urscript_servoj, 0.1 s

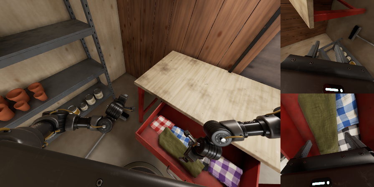R joints 71 37 -123 128 -53 -47 117, 313 -230 759, 14 8 -99, 80 -59 6, 110. L joints 36 34 -86 114 64 -73 -84, 544 207 850, 80 6 -60, -59 32 -74, 50. Torso joints 767. Base. Camera 126 14 1457, 63 12 -77, 18 -98 0
servoj([1.2331, 0.6454, -2.1550, 2.2406, -0.9331, -0.8122, 2.0348]) # right
rq_move(0) # right
servoj([0.6258, 0.6002, -1.5032, 1.9952, 1.1091, -1.2781, -1.4617]) # left
rq_move(138) # left
set_torso([0.767])
set_base([0.000, 0.000, 0.0000])

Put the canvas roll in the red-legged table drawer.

servoj([1.2770, 0.4832, -2.1859, 2.1991, -1.1068, -0.7408, 2.3103]) # right
servoj([0.6302, 0.5973, -1.5123, 1.9958, 1.1267, -1.2796, -1.4730]) # left
set_base([0.000, 0.000, -0.0004])
